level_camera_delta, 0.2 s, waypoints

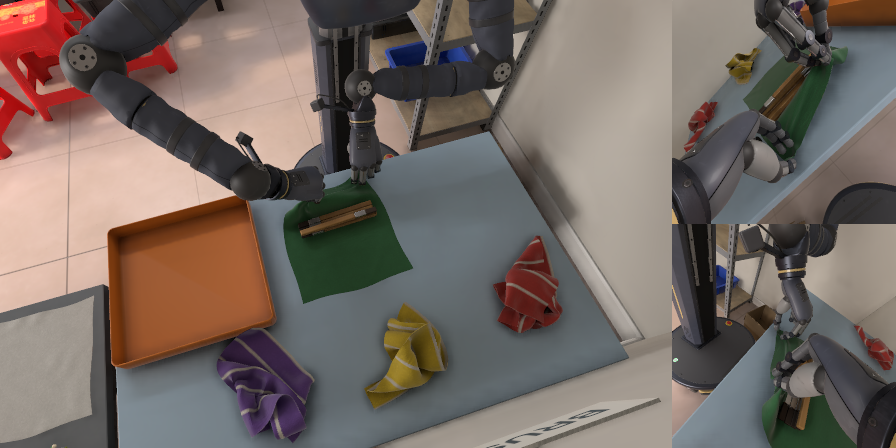R -94 777 478, -5 99 17, 91 -3 41, 0, tips 15 39 125, 24 49 125, 7 50 127, -10 43 56, -22 42 51. L 28 832 558, -1 100 -1, -8 1 100, 15, tips 14 -28 125, 24 -59 125, 6 -56 125, -10 -40 66, -22 -39 60. Base. Camera 847, -3 89 45, 100 3 0

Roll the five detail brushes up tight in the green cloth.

R500500499t501515495i498494498m499492496r500500500l501499500 L502503498500500499489t500494500i500505500m500505500r500500500l500500499 B500500500
